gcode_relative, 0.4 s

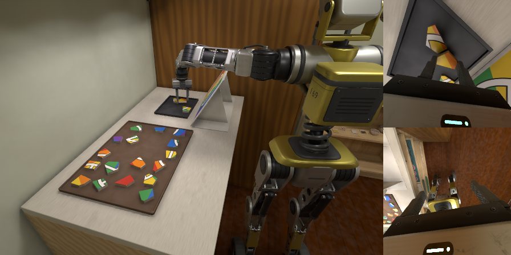R 321 -118 1258, 0 0 -100, 0 -100 0, 110. L 477 541 905, -1 0 -100, 17 -99 0, 48. Base. Camera -667 423 1441, 84 5 -54, 5 -100 0

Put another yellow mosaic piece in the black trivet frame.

T2 G91 G1 X-0.4 Y-0.4 Z-7.3 A0.5 B-0.5 C0.0 S38.1
